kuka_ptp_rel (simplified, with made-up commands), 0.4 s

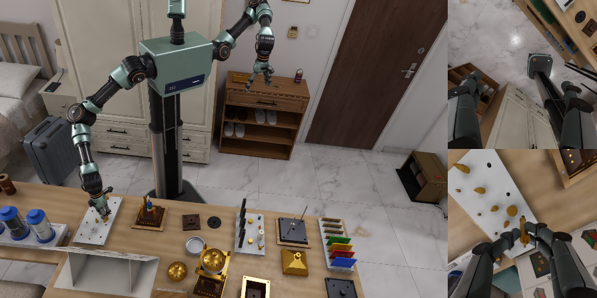R joints -20 54 79 58 -63 -31, 302 -572 115, 0 0 -100, 94 35 0, 5, tips 0 -11 146, 12 11 147, -12 11 147. L joints 14 125 137 -55 75 -52, 314 326 581, 0 0 -100, 0 -100 0, 126, tips 0 75 145, 12 -74 147, -12 -74 147. Torso joints 942. Base. Camera 1280 -697 1377, -56 49 -67, 59 80 9

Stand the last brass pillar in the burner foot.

R: PTP_REL {A1 -0.48, A2 0.59, A3 0.64, A4 0.42, A5 0.04, A6 0.51}
R: GRIP(0.0)
R: SET_thumb({thumb_x 0.0, thumb_y 1.0, thumb_z -0.9})
R: SET_index({index_x 0.0, index_y -1.7, index_z -0.4})
R: SET_middle({middle_x 0.0, middle_y -1.0, middle_z -0.4})
L: PTP_REL {A1 0.05, A2 -0.10, A3 0.02, A4 -0.05, A5 0.08, A6 0.05}
